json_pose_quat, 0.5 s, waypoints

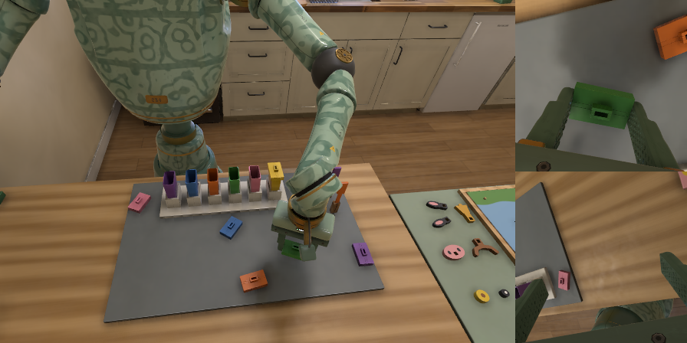R 427 -278 245, 30 37 -88, 0 -92 -39, 110. L 534 359 62, 1 -1 -100, -32 -95 1, 53. Base. Camera 850 251 626, -69 4 -72, 1 100 4
{"right": {"position": [0.427, -0.278, 0.245], "rotation": [0.198, -0.969, 0.031, -0.147], "gripper": 0.110}, "left": {"position": [0.534, 0.359, 0.062], "rotation": [0.004, 0.987, -0.161, 0.005], "gripper": 0.053}, "base": [0.000, 0.000, 0.000]}

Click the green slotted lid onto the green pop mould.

{"right": {"position": [0.428, -0.278, 0.246], "rotation": [0.195, -0.970, 0.031, -0.145]}, "left": {"position": [0.443, 0.285, 0.143], "rotation": [0.067, 0.889, -0.451, 0.040], "gripper": 0.046}, "base": [0.000, 0.000, -0.001]}
